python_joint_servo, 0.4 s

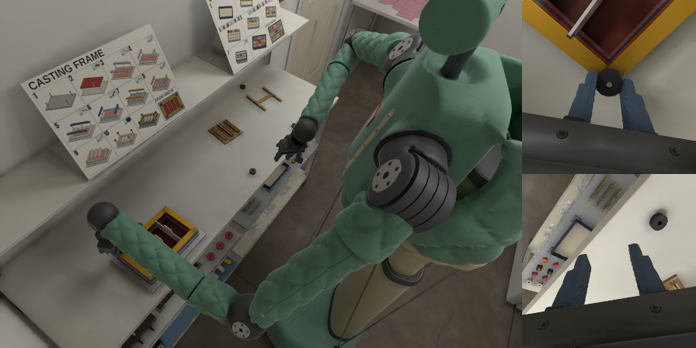R joints 32 63 -86 139 18 -81 -45, 386 -254 933, 28 -8 -96, 76 63 17, 45. L joints 24 22 -18 84 28 -101 27, 802 327 899, 0 -1 -100, -22 98 -1, 27. Torso joints 942. Base. Camera 307 741 2027, 10 -62 -78, -95 -29 12
right.servo_j([0.553, 1.108, -1.508, 2.426, 0.316, -1.422, -0.787])
right.gripper.move(0.045)
left.servo_j([0.422, 0.388, -0.311, 1.472, 0.488, -1.759, 0.471])
left.gripper.move(0.027)
torso.move(0.942)
base.move(0.000, 0.000, 0.000)

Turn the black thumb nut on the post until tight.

left.servo_j([0.488, 0.527, -0.520, 1.474, 0.672, -1.680, -0.307])
left.gripper.move(0.024)
